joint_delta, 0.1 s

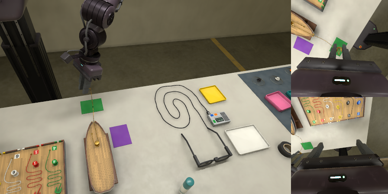R joints 140 -7 -138 102 -28 40 -161, 443 26 235, 0 0 -100, 0 -100 0, 110. L joints 55 97 -75 132 -57 -1 61, 332 302 119, 15 -27 -95, -88 -48 0, 17. Torso joints 813. Camera 856 360 650, -63 23 -74, 23 97 10

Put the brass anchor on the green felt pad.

L450483455459573471419483
